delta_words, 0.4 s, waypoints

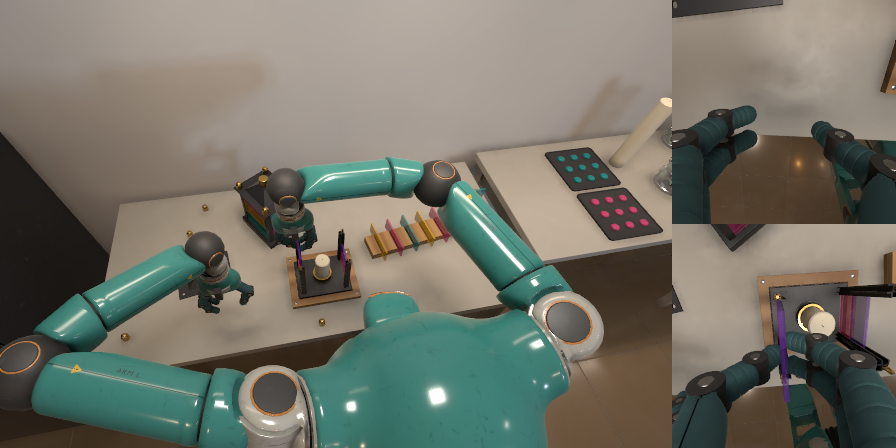R -71 753 495, 4 99 11, 98 -6 18, 0, tips 0 -9 144, 12 7 146, -12 7 145. L -233 830 373, -1 100 -1, 98 1 19, 46, tips 0 32 145, 12 -31 147, -12 -31 147. Base. Camera 953, 2 80 59, 100 -3 0

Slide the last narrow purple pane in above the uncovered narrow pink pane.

R down 7 near 1 tipnear 1 tipright 1t500526484i500478488m500480489 L right 0 open 1t500500500i500500500m500500500 B500500500
